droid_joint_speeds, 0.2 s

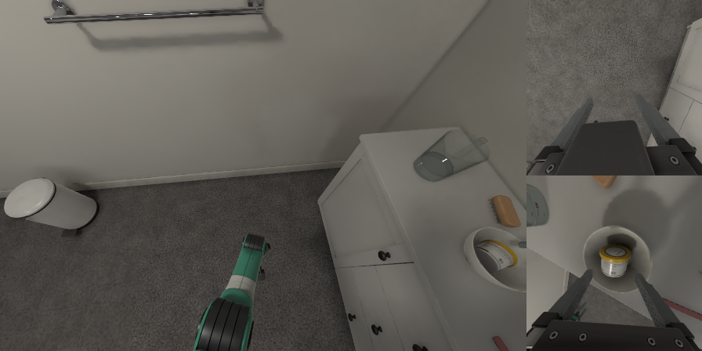R joints 92 69 33 -162 113 -2, 49 -685 1024, 29 19 -94, -95 -5 -31, 80. L joints -33 45 8 0 -53 33, 337 -21 712, 0 0 -100, 0 -100 0, 80. Torso joints 320. Base. Camera 261 -22 1538, 44 -16 -88, -34 -94 0

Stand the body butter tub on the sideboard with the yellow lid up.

[-0.01, -0.05, 0.05, 0.00, -0.01, 0.01, 0.00, 0.00, 0.01, -0.01, 0.00, 0.01, 0.00, 0.00, 0.000, 0.000, 0.000, 0.00]
